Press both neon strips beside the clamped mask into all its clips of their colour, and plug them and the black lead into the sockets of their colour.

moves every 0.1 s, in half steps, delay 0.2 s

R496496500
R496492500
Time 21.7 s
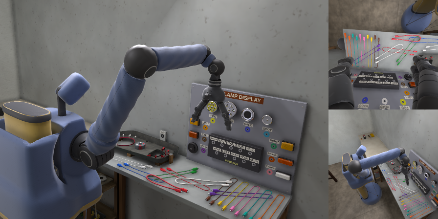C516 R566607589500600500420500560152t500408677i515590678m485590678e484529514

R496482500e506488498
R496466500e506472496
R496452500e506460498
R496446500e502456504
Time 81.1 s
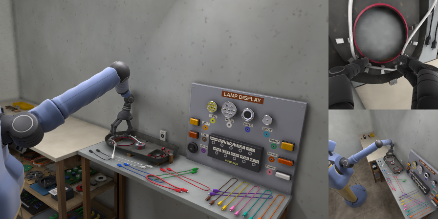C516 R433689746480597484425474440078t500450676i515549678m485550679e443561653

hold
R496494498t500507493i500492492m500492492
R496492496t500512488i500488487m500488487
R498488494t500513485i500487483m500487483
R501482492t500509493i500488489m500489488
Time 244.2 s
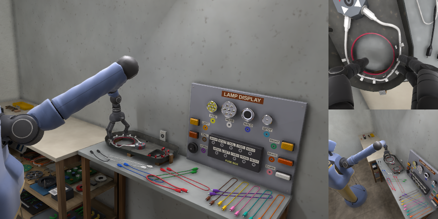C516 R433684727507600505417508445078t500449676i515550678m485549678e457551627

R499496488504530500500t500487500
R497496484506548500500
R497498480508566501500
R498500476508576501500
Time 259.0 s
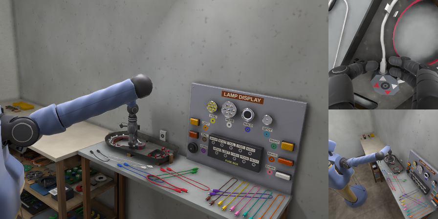C516 R458695708500600500505500600025t500476658i515522660m485527661e477570607

Rm500497499
R496496498m500496499
R496492498
R496482498
R498468496500502500500m500498499
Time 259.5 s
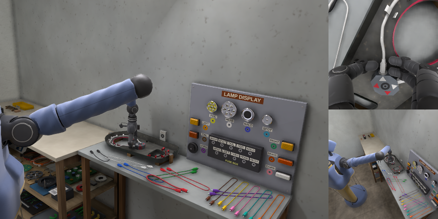C516 R458695708500600500505500600024t500477658i515522660m485524661e476570607

R501452490500504500500
R507440480502504500500e498474474
R519442461502506498500e487440461
R530450446502508498500e471408454
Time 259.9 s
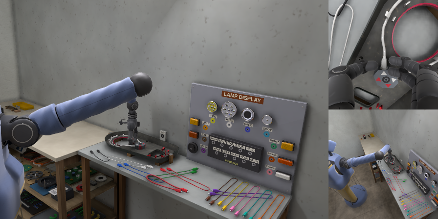C516 R458687707500600500507500600023t500477658i515522660m485522660e476567605

R541466429502510498500e462398449
R550480415500510500500e472422438
R555490410502510500500e493462425
R557496406502510500500e506484418
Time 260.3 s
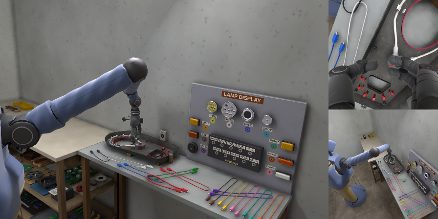C516 R466679694502600502513498599023t500477658i515522660m485522660e471549593

R559496400500510500500e504486418
R562496394500510498500e498482416
R564496388502510498500e492480413
R566494387502510498500
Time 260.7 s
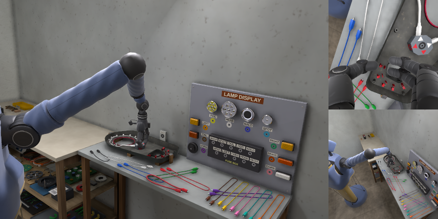C516 R479678673501600503521496598023t500477658i515522660m485522660e470541574

R567496385500510498500
R569496385500512498500
R568496387502512498500
R567496385502510498500e481488430
